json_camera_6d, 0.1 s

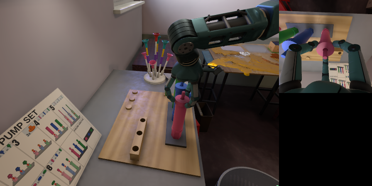R 155 22 544, 2 82 57, -64 45 -63, 46, tips 0 -32 152, 27 16 152, -27 16 152. Base. Camera 549, -2 -83 -56
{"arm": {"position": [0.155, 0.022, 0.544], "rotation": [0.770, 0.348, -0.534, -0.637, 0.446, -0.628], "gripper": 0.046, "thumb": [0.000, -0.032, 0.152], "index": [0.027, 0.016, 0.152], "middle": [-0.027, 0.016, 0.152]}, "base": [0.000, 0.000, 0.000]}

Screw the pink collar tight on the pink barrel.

{"arm": {"position": [0.155, 0.022, 0.544], "rotation": [0.792, 0.332, -0.512, -0.610, 0.458, -0.646], "gripper": 0.031, "thumb": [0.000, -0.029, 0.151], "index": [0.023, 0.014, 0.151], "middle": [-0.023, 0.014, 0.151]}, "base": [0.000, 0.000, 0.000]}
